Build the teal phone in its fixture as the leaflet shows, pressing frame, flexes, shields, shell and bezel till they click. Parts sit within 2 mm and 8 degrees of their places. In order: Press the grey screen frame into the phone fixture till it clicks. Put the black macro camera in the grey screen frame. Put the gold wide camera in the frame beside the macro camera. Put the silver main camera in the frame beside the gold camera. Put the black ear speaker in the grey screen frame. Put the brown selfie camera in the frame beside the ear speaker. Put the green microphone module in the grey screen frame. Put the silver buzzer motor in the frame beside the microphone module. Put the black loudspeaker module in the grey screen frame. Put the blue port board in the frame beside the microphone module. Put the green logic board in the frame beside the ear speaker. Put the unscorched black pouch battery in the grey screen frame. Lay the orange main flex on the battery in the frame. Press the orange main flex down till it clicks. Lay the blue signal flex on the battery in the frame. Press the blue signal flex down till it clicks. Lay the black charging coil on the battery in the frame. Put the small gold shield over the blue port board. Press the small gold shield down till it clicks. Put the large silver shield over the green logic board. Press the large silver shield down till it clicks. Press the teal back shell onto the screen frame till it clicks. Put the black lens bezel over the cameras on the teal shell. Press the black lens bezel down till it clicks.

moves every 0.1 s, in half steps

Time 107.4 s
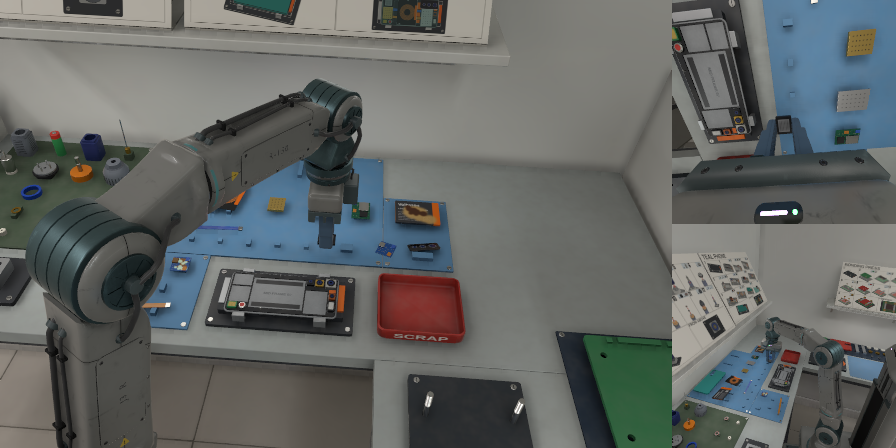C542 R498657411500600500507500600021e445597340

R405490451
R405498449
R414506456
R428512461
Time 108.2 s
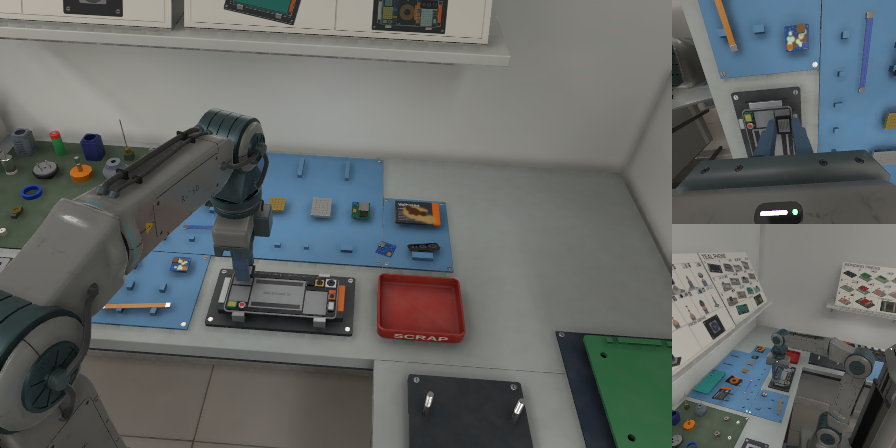C542 R469659396501600500506500600021e437595313

hold
hold
R500500500
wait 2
R500504500
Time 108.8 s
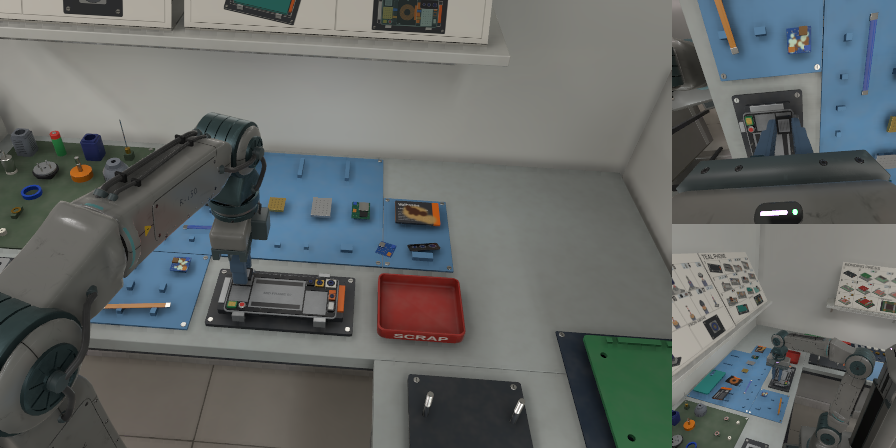C542 R469660395500600500506500600021e437595313

R500508500
R500512500
R502512500
R502508500
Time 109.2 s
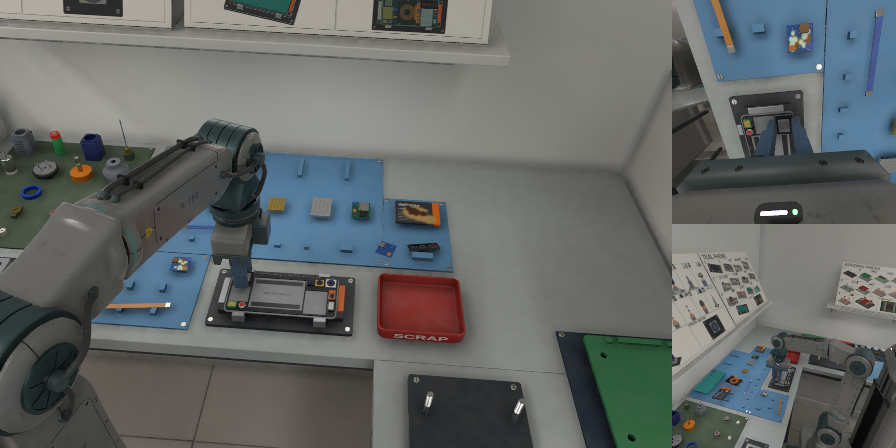C542 R469662395500600500506500600021e437595313

R500504500
R502504500
R502504498
R500504498
R498504498500500500500
R496504501
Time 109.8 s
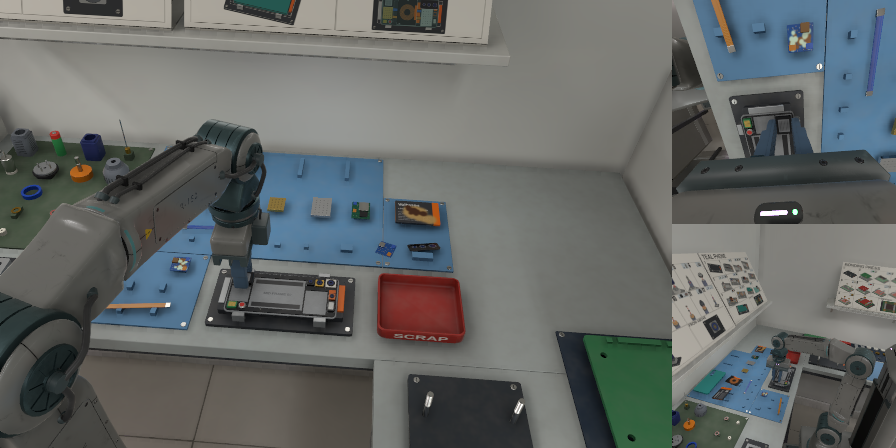C542 R469662395501600500506500600021e437595313

R497504505
R501502504
R505502503
R504502501
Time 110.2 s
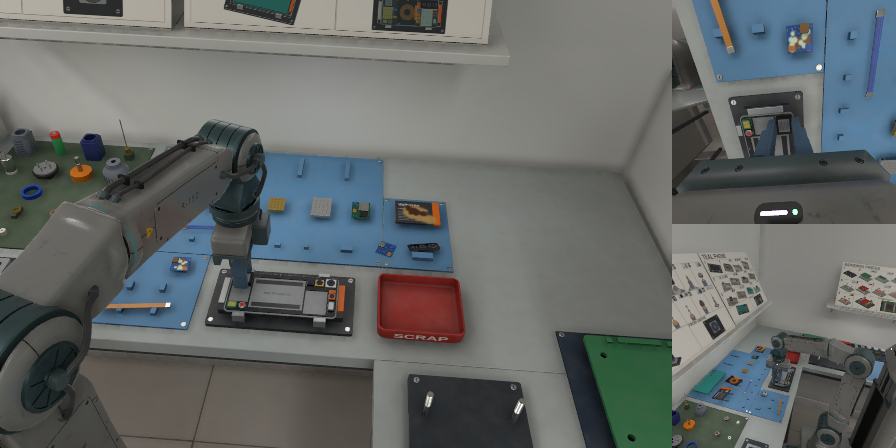C542 R469663396500600500506500600021e437595314

R502502500
hold
hold
R500502500500500500510
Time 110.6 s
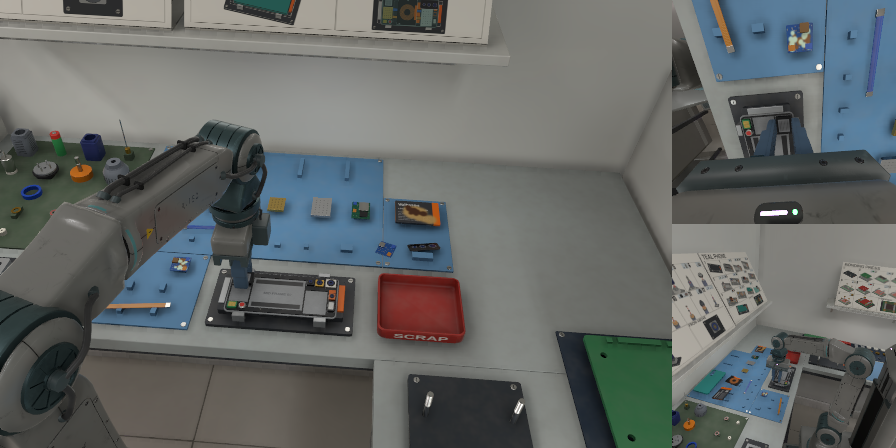C542 R469663396500600500506500600024e437595313

R500502500500500500505
hold
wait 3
R500494500
R502486500
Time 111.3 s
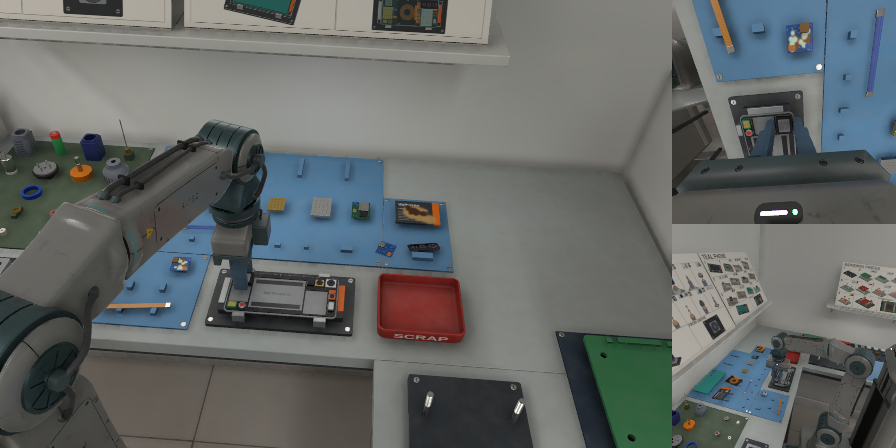C542 R469663395500600500506500600026e437595313

R506482501500508500500
R513484505500518500503
R527484512500536500500
R543482519500554500500
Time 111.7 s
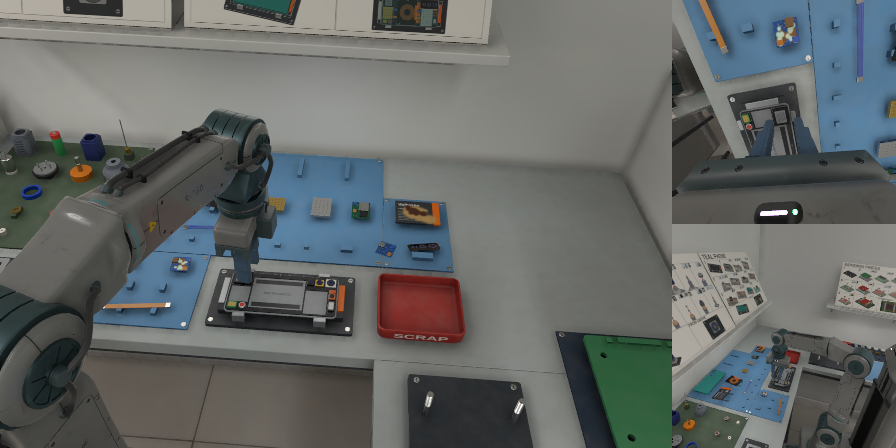C542 R471659396500600500516500599029e437595315

R559482526500566500500
R575484533500572500505
R584490537500574500500
R588494538500576500503
